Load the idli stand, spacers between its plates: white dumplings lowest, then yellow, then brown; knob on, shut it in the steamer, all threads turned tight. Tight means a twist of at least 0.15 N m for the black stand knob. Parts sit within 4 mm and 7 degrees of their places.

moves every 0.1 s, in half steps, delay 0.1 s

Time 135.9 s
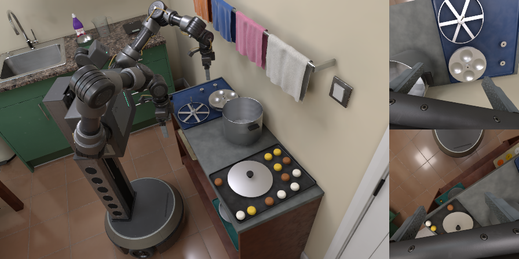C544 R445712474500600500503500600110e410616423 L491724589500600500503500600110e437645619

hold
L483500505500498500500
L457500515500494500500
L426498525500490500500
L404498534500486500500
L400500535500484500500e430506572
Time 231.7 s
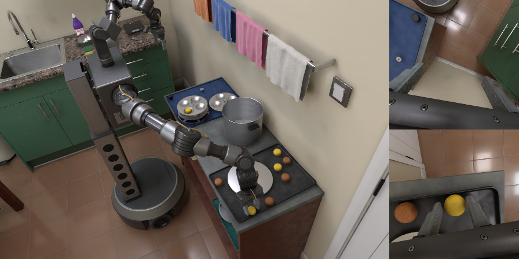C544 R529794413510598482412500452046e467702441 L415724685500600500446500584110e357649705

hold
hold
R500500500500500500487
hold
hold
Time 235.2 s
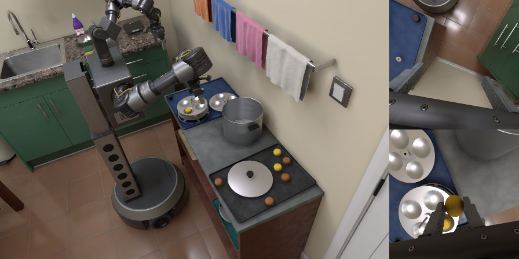C544 R478755572520598505523500403034e483660516 L415724685500600500446500584110e357648705

R460504623500470500500e476508606
R464526614502472499500e478526601
R472552588502478501500e486542584
R483566560502486499500
R490564530502492499500
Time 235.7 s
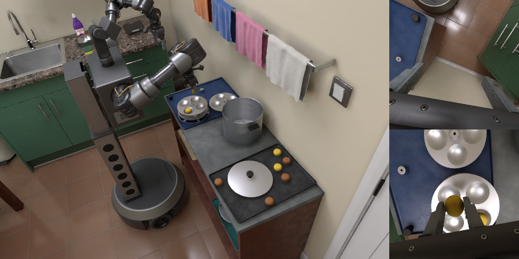C544 R469762601518598509546500411034e477664543 L415724685500600500446500584110e357648705

R497552511e510552518
R501530502e511538503
Re504516501
hold
hold
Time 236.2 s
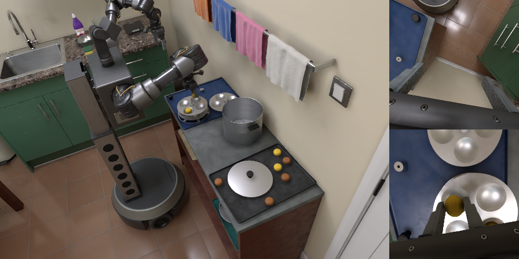C544 R468771604518598510548500412034e479674549 L415724685500600500446500584110e357649705

R499516498
R499532498
R500536500
R500530500
R499516498
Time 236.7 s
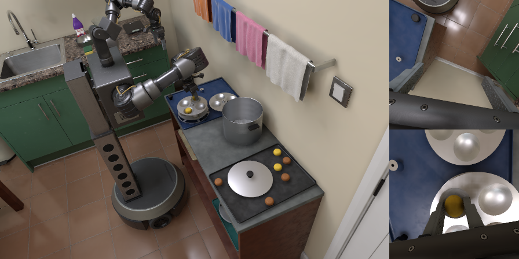C544 R468777604518598510547500412034e479678550 L415724685500600500446500584110e357649705

hold
hold
R500500500500500500512
hold
hold
hold
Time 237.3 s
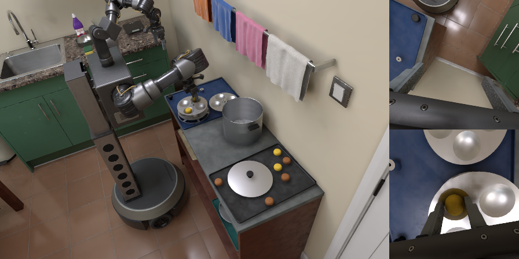C544 R468778604518598510548500412046e479679550 L415724685500600500446500584110e357649705

R500494500
R501470498
R504446493
R513440469
R528446441501500498500
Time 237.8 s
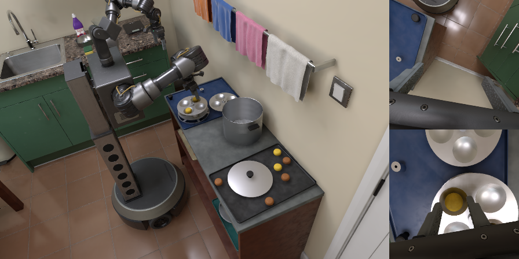C544 R469771602518598510548500412046e479675548 L415724685500600500446500584110e357649705

R544450411e522454401
R555452393501500498500
R559454384503500495500
R561456383503500495500
R564458386501500496500e501478360
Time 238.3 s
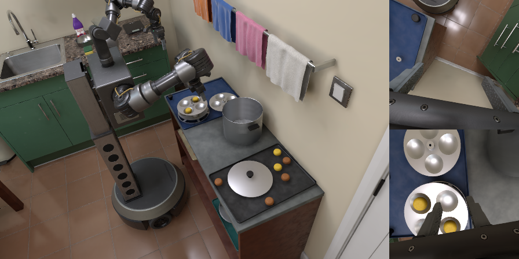C544 R481758577522597512548500412046e485665521 L415724685500600499446500584110e357649705

R566460388501500496500e491484361
R571462389501500496500e484496359
R572468388503500495500e475506363
R576476387503500495500
R579484388503500495500
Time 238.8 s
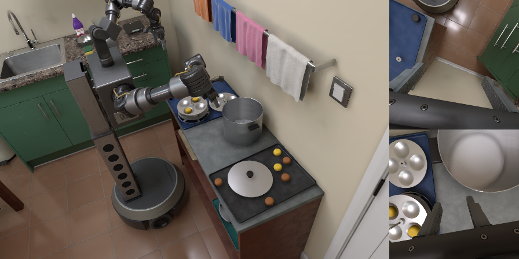C544 R500748547525596515548501412046e482662483 L415724685500600499446500584110e357649705

R580488392501500496500
R582492393501500496500e465528412
R585494395500500494500e467526426
R589498395502502493500e471530438
R592508397502502493500e480534454
